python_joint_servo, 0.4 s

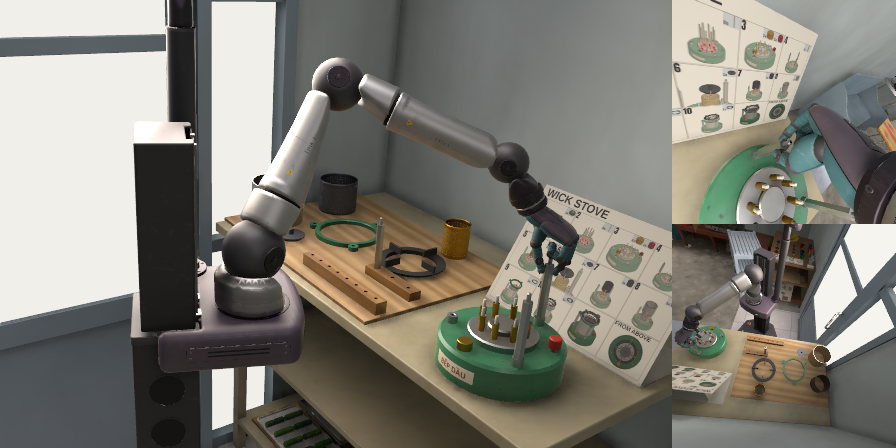R joints -36 36 -56 89 32 35 1, 637 -48 195, -1 2 -100, 90 -43 -2, 3, tips 15 33 124, 16 59 125, 6 44 67, -9 40 59, -21 40 54. Torso joints 616. Base. Camera -98 -1204 776, 23 90 -37, 97 -22 6
arm.servo_j([-0.625, 0.635, -0.971, 1.554, 0.553, 0.615, 0.013])
arm.gripper.move(0.003)
arm.move_thumb(0.015, 0.033, 0.124)
arm.move_index(0.016, 0.059, 0.125)
arm.move_middle(0.006, 0.044, 0.067)
arm.move_ring(-0.009, 0.040, 0.059)
arm.move_little(-0.021, 0.040, 0.054)
torso.move(0.616)
base.move(0.000, 0.000, 0.000)

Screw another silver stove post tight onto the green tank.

arm.servo_j([-0.746, 1.068, -1.385, 1.229, 0.485, 1.238, 1.077])
arm.gripper.move(0.000)
arm.move_thumb(0.017, 0.052, 0.117)
arm.move_index(0.019, 0.040, 0.117)
arm.move_middle(0.006, 0.045, 0.063)
arm.move_ring(-0.010, 0.042, 0.057)
arm.move_little(-0.021, 0.041, 0.052)
torso.move(0.615)
